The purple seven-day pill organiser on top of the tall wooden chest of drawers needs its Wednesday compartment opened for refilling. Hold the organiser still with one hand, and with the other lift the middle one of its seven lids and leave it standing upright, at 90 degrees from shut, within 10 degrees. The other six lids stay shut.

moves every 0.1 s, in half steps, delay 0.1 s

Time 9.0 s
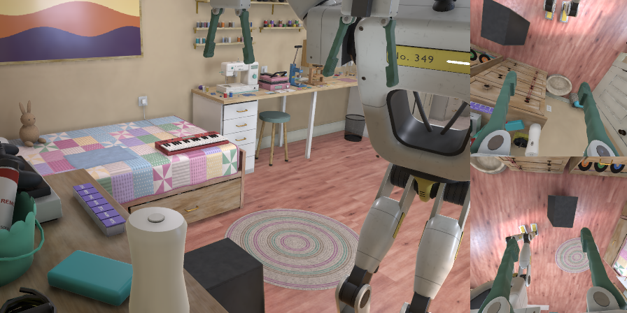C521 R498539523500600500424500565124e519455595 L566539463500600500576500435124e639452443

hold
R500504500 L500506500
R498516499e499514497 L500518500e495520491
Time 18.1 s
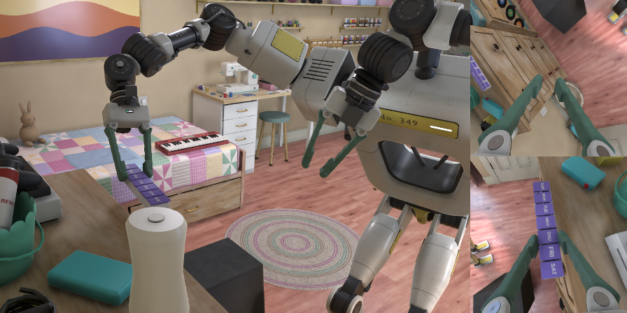C521 R452595458523576439415485449038e487522564 L544584450459591509590542485026e637514404

R568502494501514498500 L461514473510472522500
R567502491501516498500 L461514473510472522500
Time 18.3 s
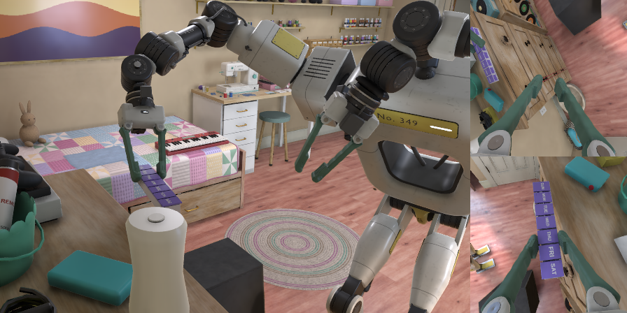C521 R459596457520576438412486454038e488520569 L540585447451587509587550497026e638518400

R567502491501516498500 L461512475510472524500
R565502490500516500500 L461512473510472524500
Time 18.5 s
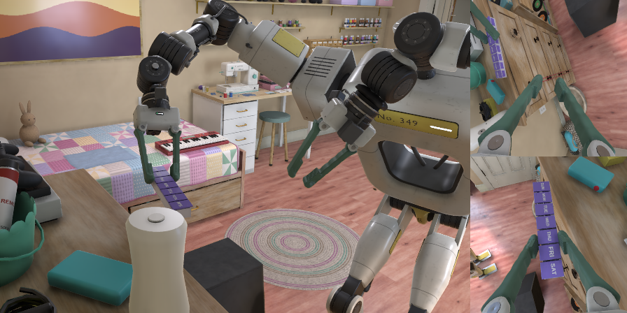C521 R466596456516576437409486460038e489519573 L535587444443582506582556508026e639522398

R566502487500514500500 L461514473510472522500
R565502484501514498500 L462512471510472522500
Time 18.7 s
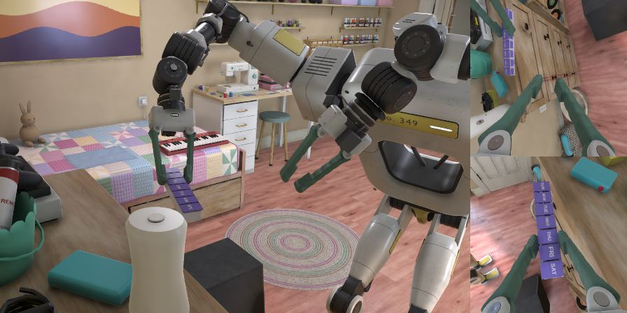C521 R474596455512576436407485466038e489518576 L531588441436577503576563519026e639526395

R564500481499514497500 L464512472509474521500
R564498481498516499500 L463512474510474522500
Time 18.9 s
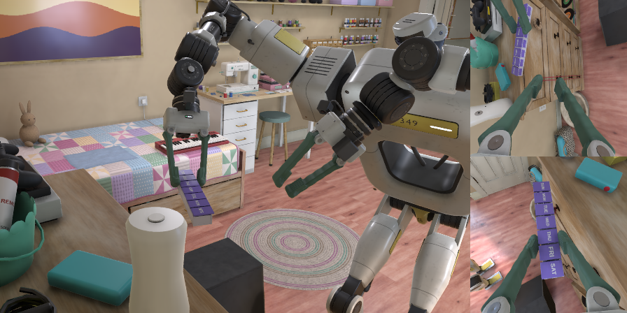C521 R479596453509576435406486470038e490516576 L528589439431573500570566527026e639529394

R565496480500516500500 L463512474510472522500
R562496476500514500500 L465512474509474519500e485524500
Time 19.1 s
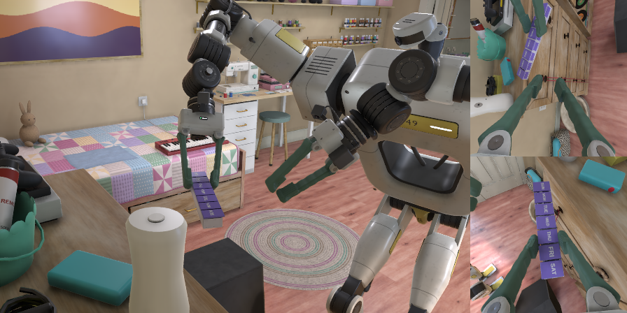C521 R488596451504575434404486478038e491515575 L523591435425566495559571539026e638533393

R559494473500514500500 L469510476507478518500
R551494476501514498500e511480463 L475508481506482516500
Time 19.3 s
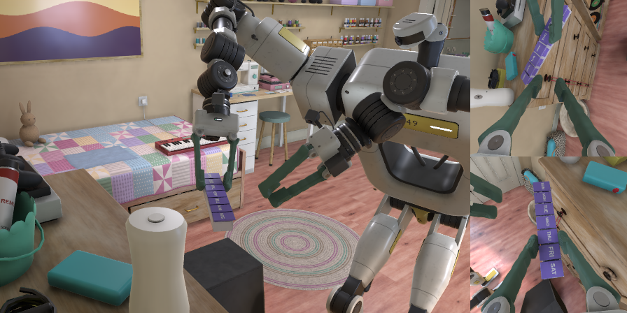C521 R494596448500576434402486483038e492512571 L519592433421561490550573546026e636536393

R542492478501510498500e504494469 L482508486505484513500
R529494484498508499500e499502478 L486504492503488508500
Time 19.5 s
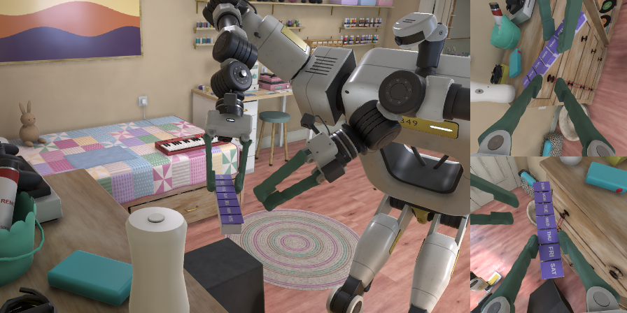C521 R500595445497576435402486488038e494509567 L516593431419557486543574551026e635539393

R519496491e498504484 L489504495502494505500
R510496496500502500500e497504492
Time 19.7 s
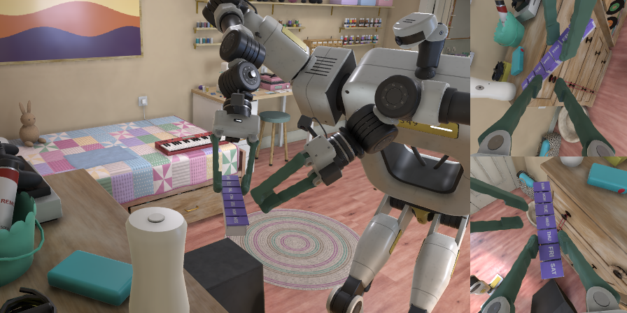C521 R503594443495575435401486491038e494509564 L515593430418555483539575554026e634540393

hold
L501498498
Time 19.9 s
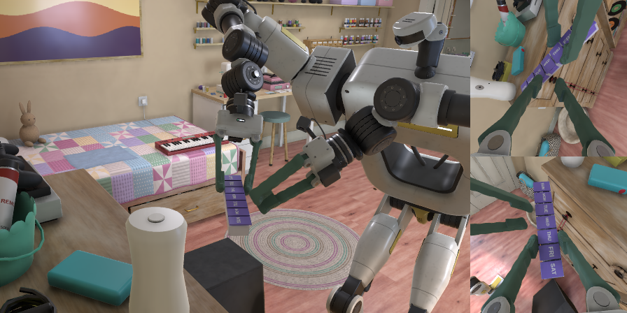C521 R503594443495576435401486491038e494510563 L515594430418555483538575554026e633541393

hold
hold
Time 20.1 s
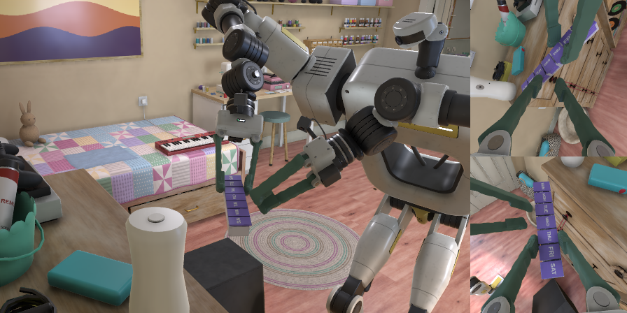C521 R503594443495576435401486491038e494510563 L515594429418554483538575554026e634541393

L493500501
L485500500501498498500
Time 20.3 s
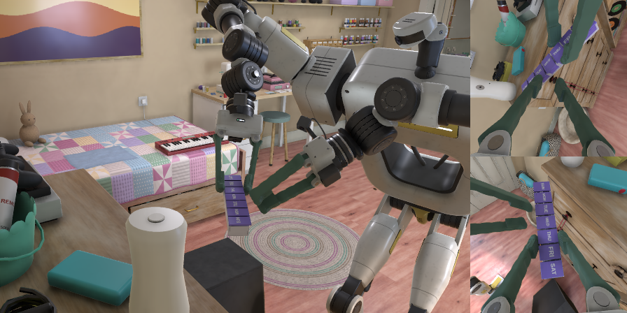C521 R503594443495576435401486491038e494510563 L514594430418554483538575554026e634541393

L480500500502500496500
L477500503502500496500
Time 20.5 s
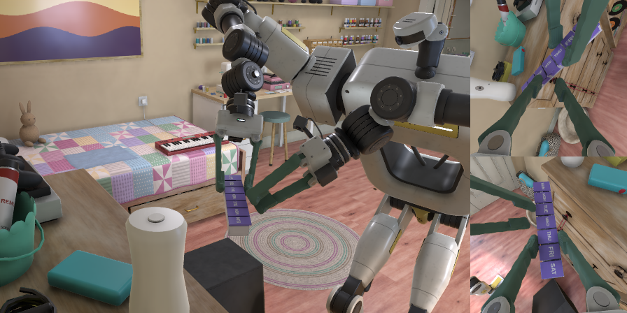C521 R503594443495576435401486491038e494510563 L512594429418555483539574555026e632541394

L480500500
L485500500
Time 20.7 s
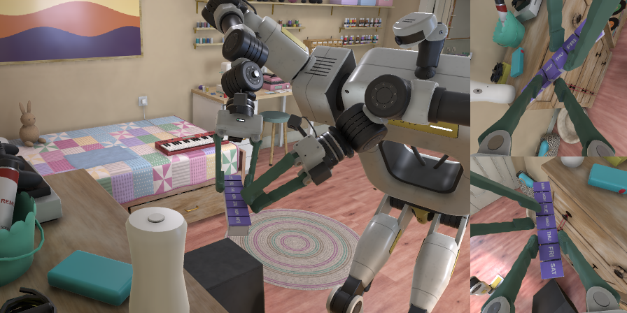C521 R503594443495576435401486491038e494510563 L510594430419556483540573555026e630541395

L491500501
L494500500504500502500
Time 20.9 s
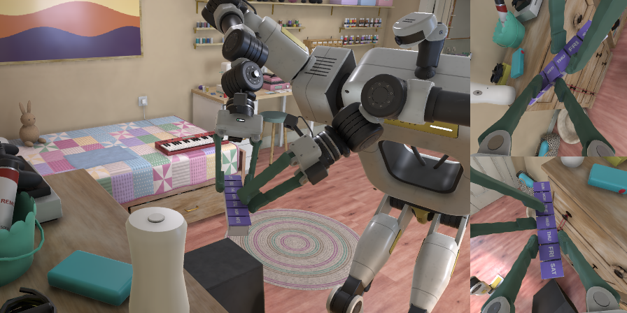C521 R503594443495576435401486491038e494510563 L508594430419556483540573555026e629541396

L497496501514500502500
L499492502527500503500
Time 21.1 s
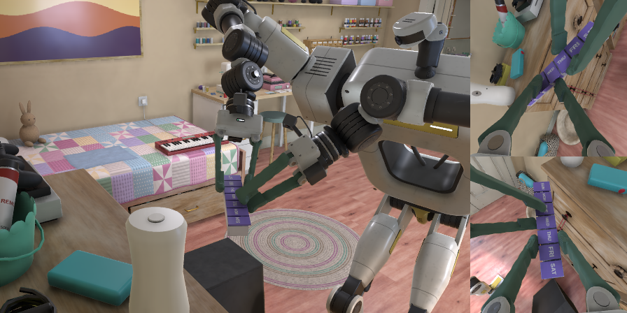C521 R503594443495576435401486492038e494510563 L508594430419557485540572557026e629541396

L499490502535500504500
R503502499500500500500 L499490502540500504500
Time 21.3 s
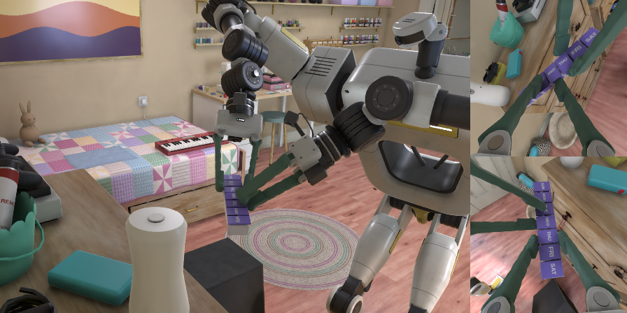C521 R503594443495576435401486492038e493510564 L508593430419557491539565565026e631543394

L499490502540498504500
R500500500 L499490502537498505500
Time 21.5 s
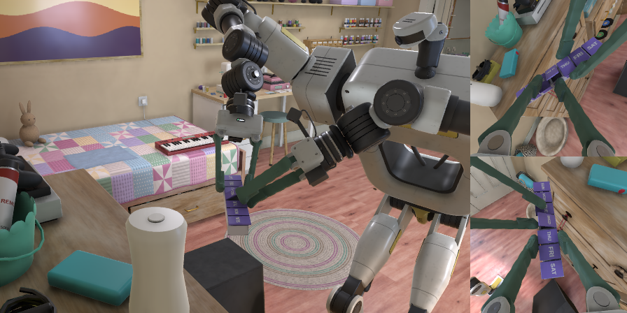C521 R504594443495576435401486492038e493510564 L508592430418557500538555574026e634547391

L499490502535500504500
L500492500533500503500
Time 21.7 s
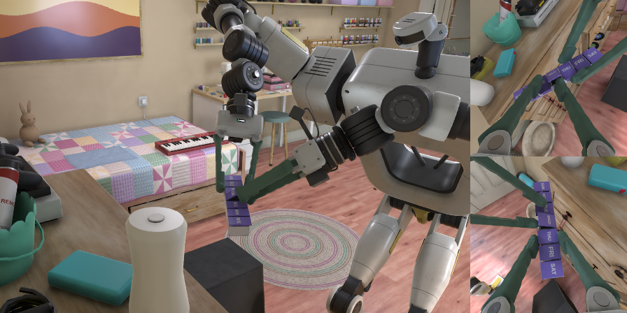C521 R503594443495576435401486492038e493510563 L508591430417556507537545581026e637550389

L500496500521500502500
hold
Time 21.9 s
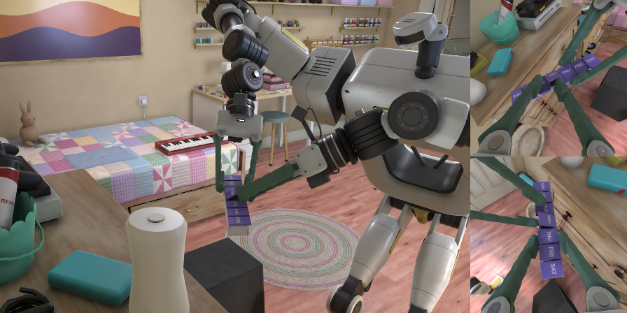C521 R503594443495576435401486492038e493510563 L508590430417554513536535586026e639554387

hold
hold
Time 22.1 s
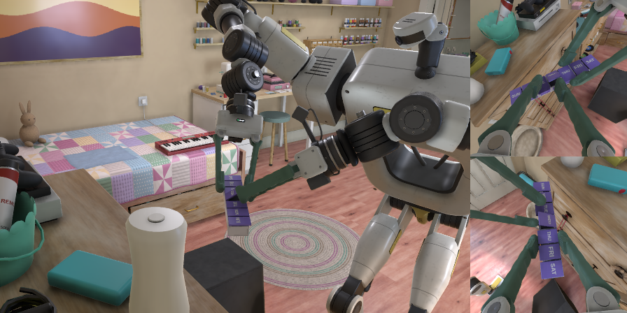C521 R503594443495576435401486492038e493510563 L508590431417554514537535586026e639555387

hold
L494498493495500502512
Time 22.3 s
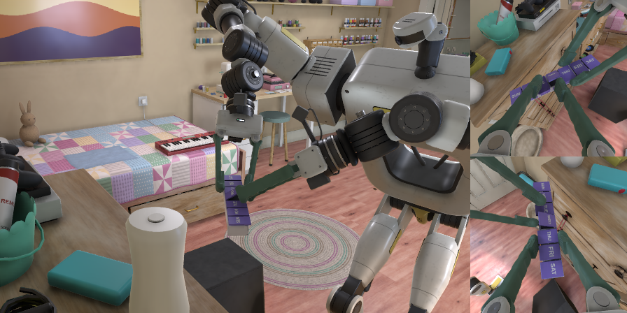C521 R503594443495576435401486492038e493510563 L508590431417553514537535586026e639555387

L486494487488500503500
L481486490482500501500
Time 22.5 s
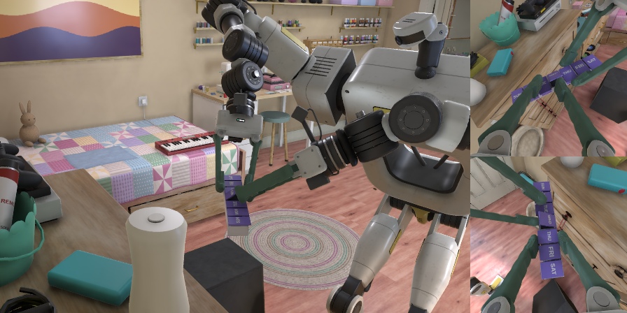C521 R503594443495576435401486492038e493510563 L507589430416553512536538585026e639555387

L477478493478500500500
L476478494477500499500
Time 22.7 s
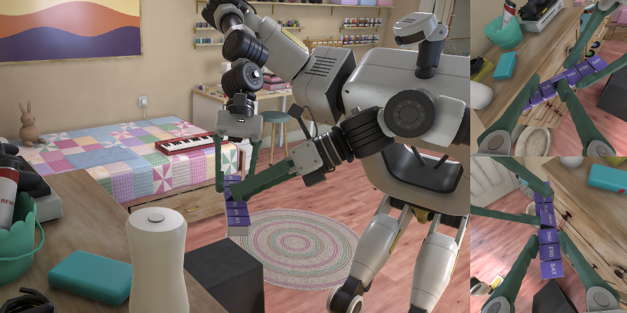C521 R503594443495576435401486492038e493510563 L505588429416553509536544582038e637553388

L477482497477500497500
L482486497481500499500
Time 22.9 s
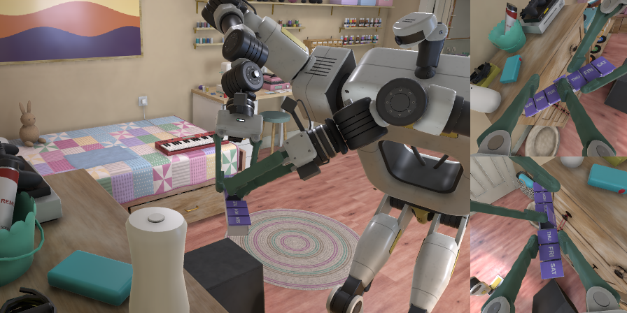C521 R503594443495576435401486492038e494510563 L502585428416554504537551578038e634549390

L487490499486500498500
L494496500490500498500
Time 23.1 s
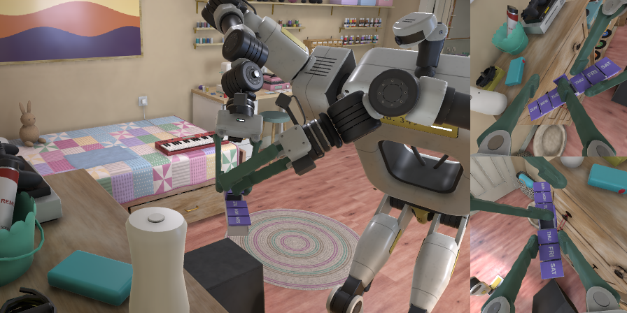C521 R503594443495576435401486492038e493510563 L500584428416555501537555575038e632546393

L496498500494500500500
hold
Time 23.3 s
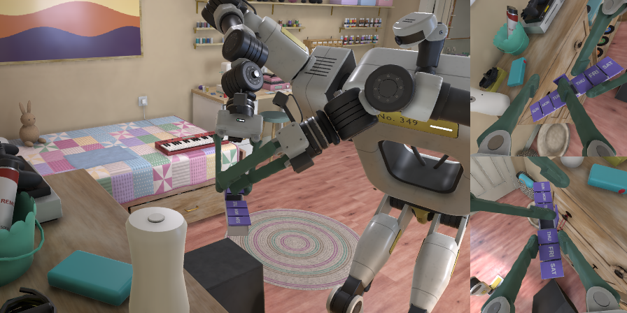C521 R503594443495576435401486492038e493510563 L499584428417556499538558573038e630544394

hold
hold
